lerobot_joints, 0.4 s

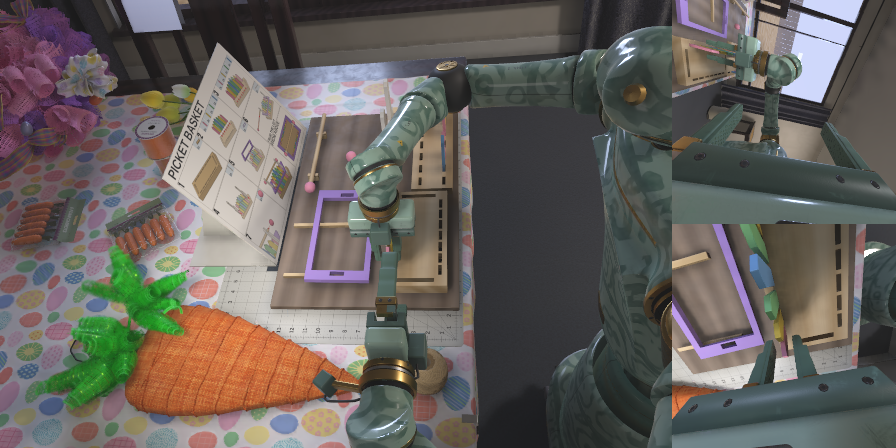R joints 94 22 -77 95 -143 124 -62, 530 -69 91, 0 0 -100, -100 0 0, 24. L joints 93 71 -76 110 -22 60 -11, 484 159 304, 0 -100 0, 1 0 100, 110. Torso joints 193. Base. Camera 390 654 1011, 20 -64 -74, -98 -11 -16
{"right_j1.pos": 94.0, "right_j2.pos": 21.5, "right_j3.pos": -77.1, "right_j4.pos": 94.8, "right_j5.pos": -142.8, "right_j6.pos": 123.5, "right_j7.pos": -61.8, "right_grip.pos": 22, "left_j1.pos": 93.0, "left_j2.pos": 70.7, "left_j3.pos": -76.2, "left_j4.pos": 110.5, "left_j5.pos": -22.0, "left_j6.pos": 59.7, "left_j7.pos": -10.8, "left_grip.pos": 100, "t1.pos": 193.5, "forward.pos": 0.0, "left.pos": 0.0, "turn_left.pos": 0.0}

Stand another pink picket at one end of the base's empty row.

{"right_j1.pos": 100.7, "right_j2.pos": 23.3, "right_j3.pos": -75.1, "right_j4.pos": 96.5, "right_j5.pos": -139.8, "right_j6.pos": 130.1, "right_j7.pos": -64.8, "right_grip.pos": 22, "left_j1.pos": 92.9, "left_j2.pos": 70.6, "left_j3.pos": -76.3, "left_j4.pos": 110.4, "left_j5.pos": -22.0, "left_j6.pos": 59.7, "left_j7.pos": -10.9, "left_grip.pos": 100, "t1.pos": 194.4, "forward.pos": 0.0, "left.pos": 0.0, "turn_left.pos": 0.0}
